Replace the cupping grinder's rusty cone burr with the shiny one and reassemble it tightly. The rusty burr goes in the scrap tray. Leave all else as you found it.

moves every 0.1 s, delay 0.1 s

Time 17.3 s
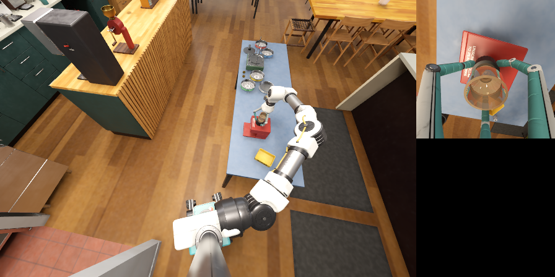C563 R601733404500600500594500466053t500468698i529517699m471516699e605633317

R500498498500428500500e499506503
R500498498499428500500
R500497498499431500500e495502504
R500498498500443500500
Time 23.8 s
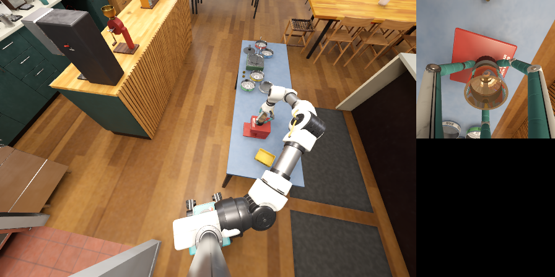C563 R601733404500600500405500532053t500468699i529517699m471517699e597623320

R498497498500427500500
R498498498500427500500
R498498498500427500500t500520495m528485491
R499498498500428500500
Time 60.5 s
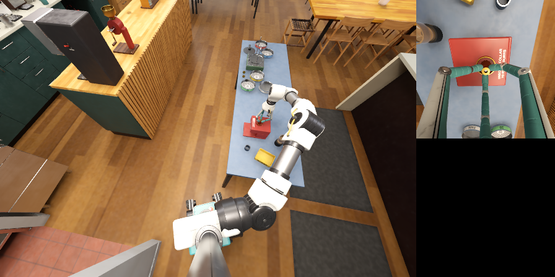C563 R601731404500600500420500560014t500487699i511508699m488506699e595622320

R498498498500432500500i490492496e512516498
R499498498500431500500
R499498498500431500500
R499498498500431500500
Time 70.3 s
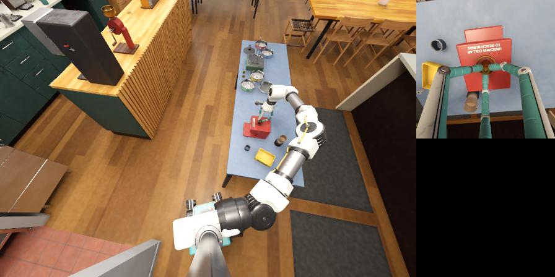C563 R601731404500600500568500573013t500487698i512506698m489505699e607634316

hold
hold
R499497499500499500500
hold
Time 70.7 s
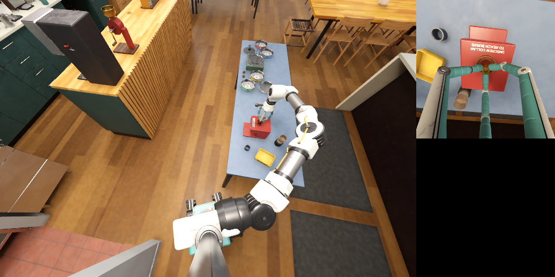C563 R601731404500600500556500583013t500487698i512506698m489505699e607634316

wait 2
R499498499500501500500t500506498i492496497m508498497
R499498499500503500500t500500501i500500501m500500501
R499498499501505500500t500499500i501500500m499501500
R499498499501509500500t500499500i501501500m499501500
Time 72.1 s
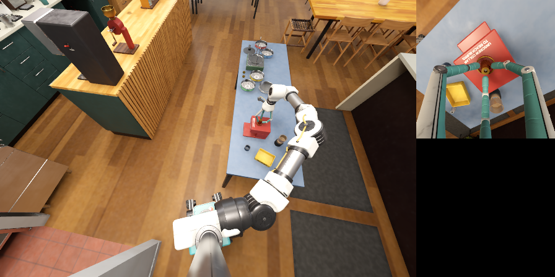C563 R601731404500600500599500513030t500479700i519511700m482510699e605632317

R499498498500570499500t500499500
R499498499500570500500
R499498499500570500500
R499498498501570500500
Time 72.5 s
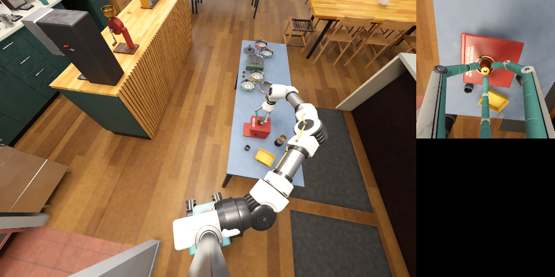C563 R601730404500600500579500439031t500478700i519511700m481511699e604630318

R499498498501570499500
R499497498500570499500
R499498498500570500500
R499498498500570500500
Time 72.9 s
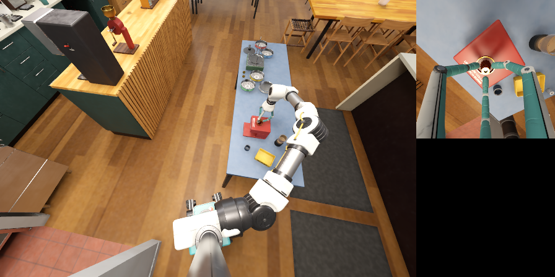C563 R601730404500600500512500401031t500478700i519511700m481511699e601627318

R499498498501570500500
R499498498500570500500
R499498498500570500500
R499499498500570500500
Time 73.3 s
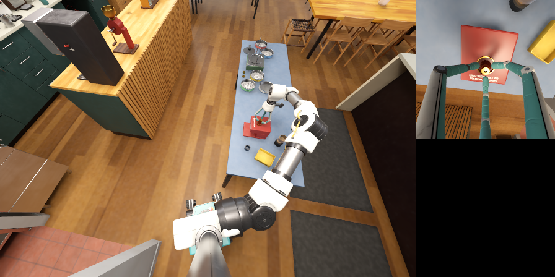C563 R601730404500600500438500422031t500478700i519511700m481511699e599624319

R499498499500570499500e491499505
R499498498500570499500
R499498499500570499500
R499498498500567500500e495502504
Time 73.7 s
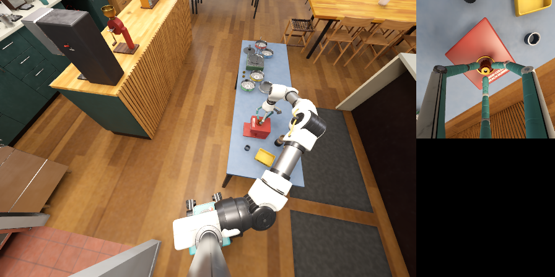C563 R601730404500600500401500489031t500478700i519511700m481511699e596621320

R499498498500556500500
R499498498500541500500
R500499498500524500500
hold
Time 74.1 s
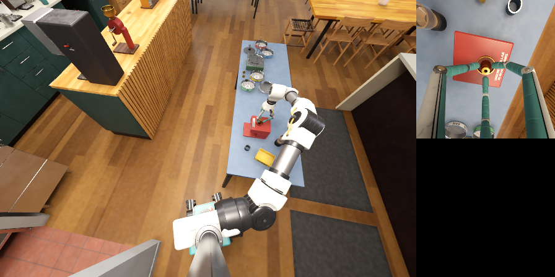C563 R601730404500600500415500553031t500478700i519511700m481511699e593620321

hold
hold
hold
Rt500505500i495497500m504498501
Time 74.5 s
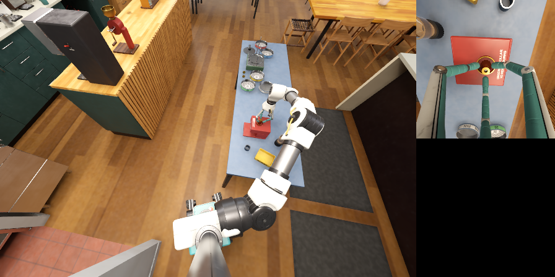C563 R601730404500600500421500561031t500478700i519511700m481511699e593620321

Rm508495501
R499498498500499500500t500505500i495497500m504498500
R499498498500498500500t500505500i496498500m505497500
R499498498500497499500t500504499i495497498m505498498
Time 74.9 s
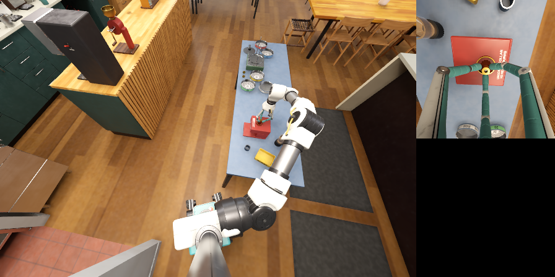C563 R601730404500600500420500561019t500484700i513508700m487508700e593620321

R499498498501494499500t500507497i490495496m511494496
R499498498501487500500t500507497i489494496m511494496
R499498498500477500500
R499498498500461500500
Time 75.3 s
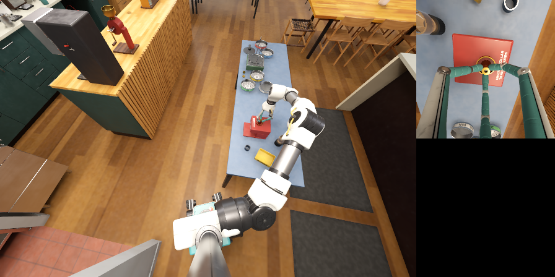C563 R601730404500600500415500553014t500487698i511507699m488506699e594620320

R499498498500447500500i491493496m511496496
R499498498500438500500
R499498498500434500500m512497496
R499498498500433500500
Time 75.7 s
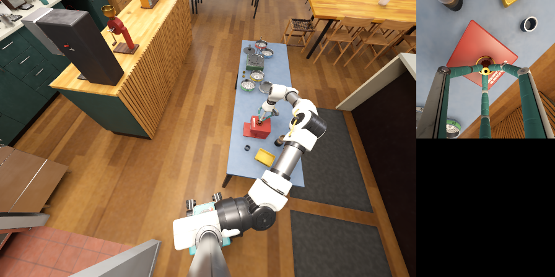C563 R601730404500600500400500498014t500487698i511507699m488505699e596622320

R499497498500433500500
R499497498500433500500
R499498498500433500500
R499498498500433500500
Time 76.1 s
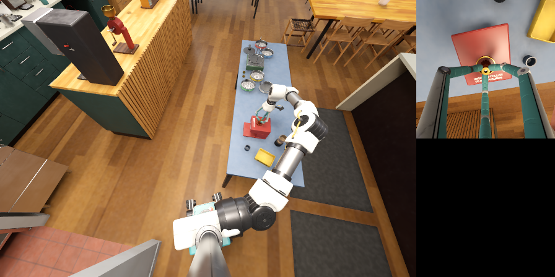C563 R601730404500600500429500430014t500487698i511507699m488505699e599624318

R499498498500433500500
R499497498500433500500
R499497498500432500500i492493497m512498496e507515501
R499498498500432500500
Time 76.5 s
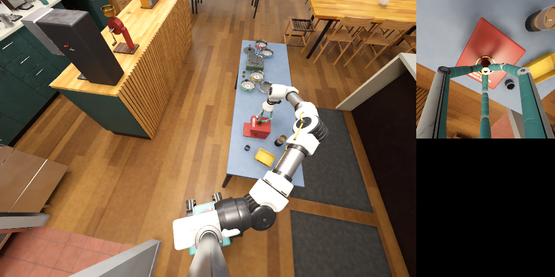C563 R601730404500600500496500400014t500487698i511507699m488505699e602627318

R499498498500432500500
R500497498500433500500
R500497498500433500500
R500498498500433500500
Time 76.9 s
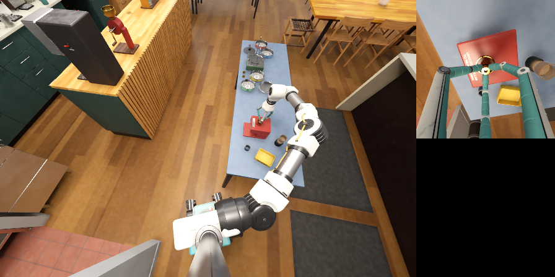C563 R601730404500600500567500425014t500487698i512506699m488506699e604630317

R500498498500433500500
R500498498500432500500
R499497499500432500500
R499497499500432500500
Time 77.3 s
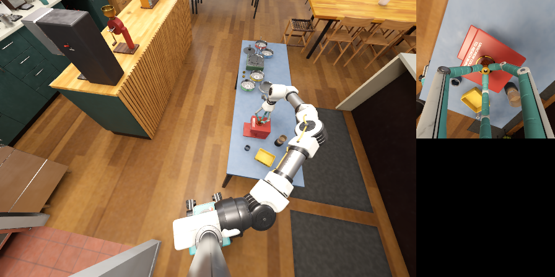C563 R601730404500600500600500492014t500486698i512506699m489506699e605632317

R499497499500435500500
R499496499500446500500i489495496
R499495499500460500500
R499495498500476500500i489496496m509495497
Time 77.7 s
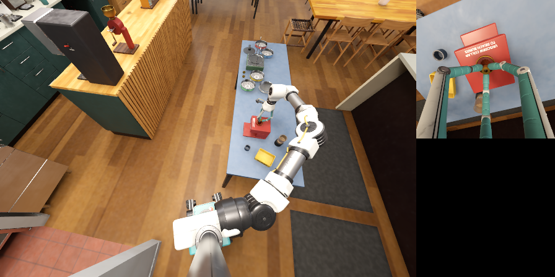C563 R601730404500600500582500558014t500486698i513505699m490507699e606633316

Rt500505499i490497497m507495498
Rt500503499i492498497m506496498
hold
Rt500503499
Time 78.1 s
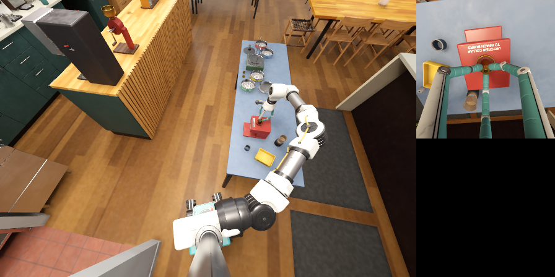C563 R601729404500600500572500569014t500486699i512506699m489507699e607633316

hold
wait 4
R499489498
R501482496
R509481489
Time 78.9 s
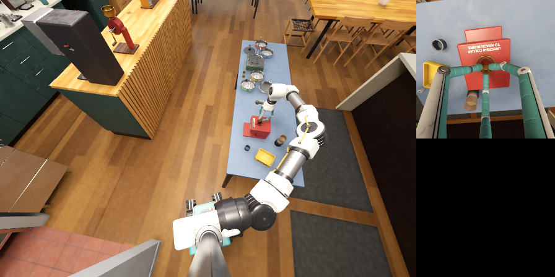C563 R601729404500600500572500569014t500486699i512506699m489507699e607633316

R519488479
R529502471
R533515468
R526526474
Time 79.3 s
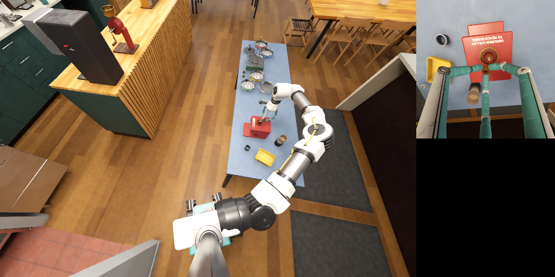C563 R606725399500600501572499569014t500486699i512506699m489507699e612631311

R517531483
R507527491i492498498m506496498
R502519495
R499510497
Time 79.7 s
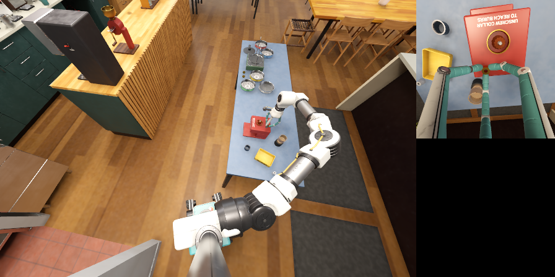C563 R613734393500600500572500569014t500486699i512506699m489506699e617634306

R499506498
Ri492496497m508497497
hold
Ri492495497m509497497
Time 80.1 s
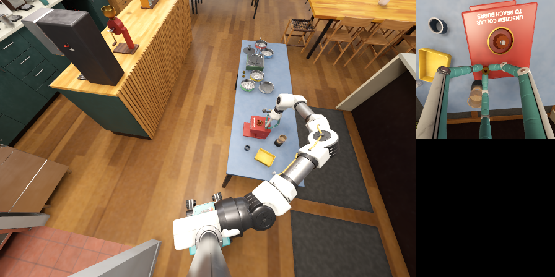C563 R614738393500600500572500569014t500486699i512507699m488506699e617636307

hold
Rt500504499
Rm509497497
Rt500502500i496498499m505498499
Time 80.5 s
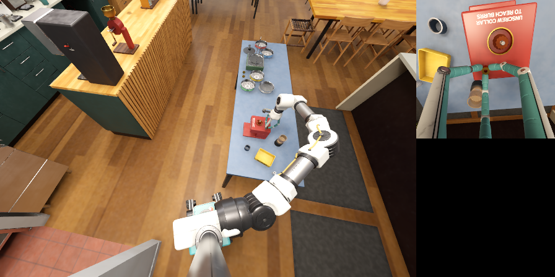C563 R614738393500600500572500569014t500486699i512506699m488506699e617636307

R499498498500499500500t500500499i499500500m500499500
Rt500499500i501501500m499500500
R499498498t500498500i501501500m499501500
R499494498t500498500i502501499m498502499
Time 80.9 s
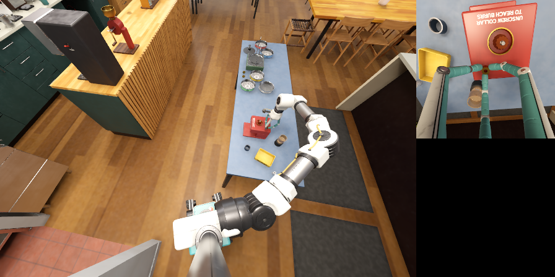C563 R614738393500600500572500570016t500485698i513507699m487506700e617636307

R499487498t500497500i502501500m498502500
R497474500500501500500t500491500i508505500m492505500
R494461502t500488501i511507501m489507501
R485458510m491506500
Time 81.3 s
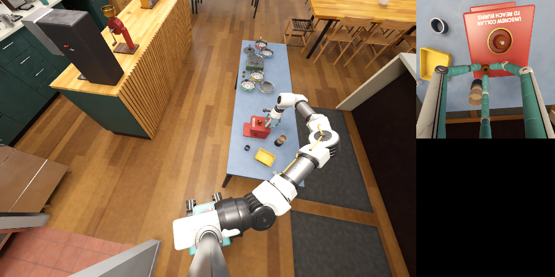C563 R613735393500600500572500570025t500480699i516509699m484508699e617634306

R474466520
R467482527
R467498527
R475508519
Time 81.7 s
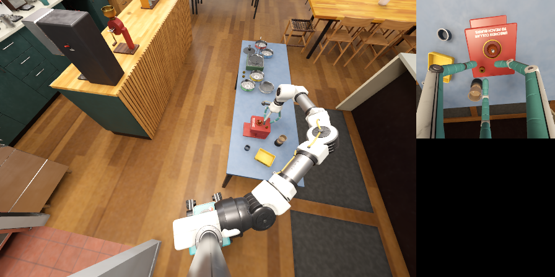C563 R607723399500600500572500569045t500471700i525515700m475514699e611630311

R485512510
R493511503
hold
hold
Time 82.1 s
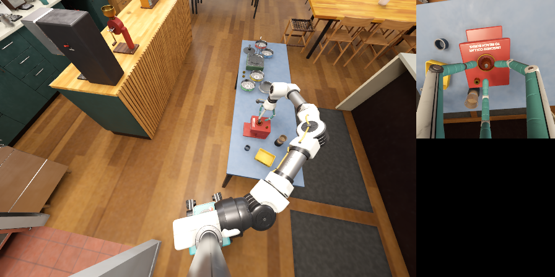C563 R601727404500600500572500569045t500471700i525515700m475514699e606631316

hold
hold
R500512498
R500524498
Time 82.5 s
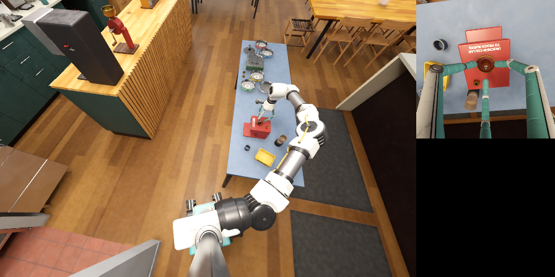C563 R601728404500600500572500569045t500471700i525515700m475514699e606632316

R500525498
hold
hold
hold
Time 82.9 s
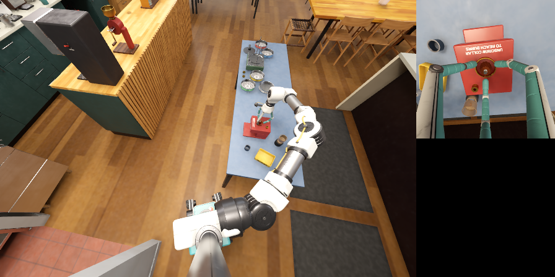C563 R601735404500600500572500569045t500471700i525515700m475514699e606635317

hold
hold
Rt500506500i495497500m505498500
Rt500511500i490494500m510495500
Rt500512500i490494500m510494500
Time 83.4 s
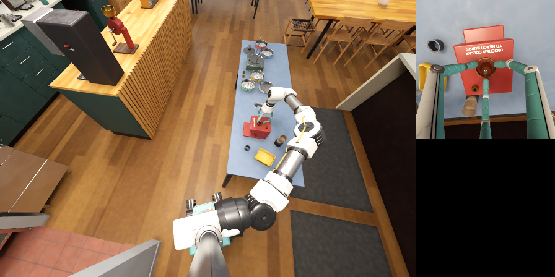C563 R601735404500600500572500569039t500475700i522513700m477513699e606635317

Rt500504499i495497498m504497499
Rt500508498i490494497m509494497
Rt500508497i489494496m510495496
R499495498t500506499i492495498m507496498
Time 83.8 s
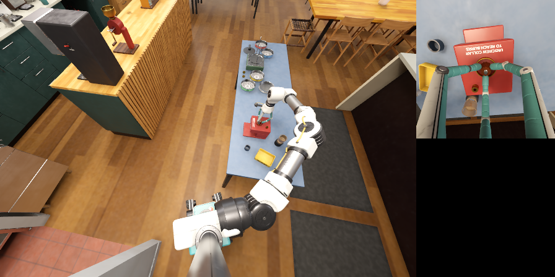C563 R601735404500600500572500569021t500483699i515509699m485508699e606635317

R499489498m507497498
R499480498i492495497
R499471498t500506498
R499463497
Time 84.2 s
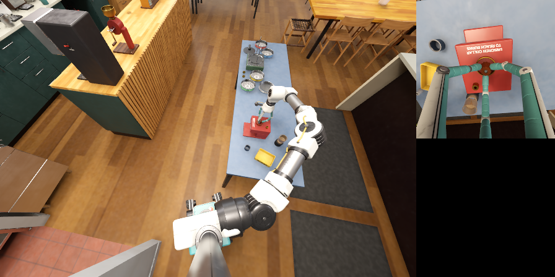C563 R601732404500600500572500569021t500483699i515509699m486508699e606634317

R499456494t500507497i490494496m509496497
R501461485t500508498i489493496m510495497
R503476472
R505497458t500507498
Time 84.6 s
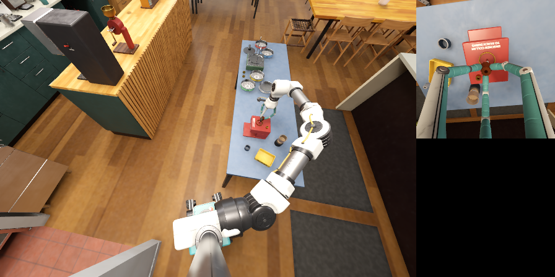C563 R601720402500600500572500569020t500484699i514509699m486508698e607628314

R507515448i488492496
R507525442e540514458
R507530439
R507531439
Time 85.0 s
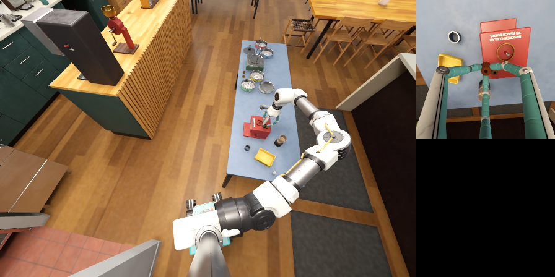C563 R604724386500600500572499569020t500484699i514509699m486508699e618627302

R507531439
R505529443
R504525451
R503520459e524565461
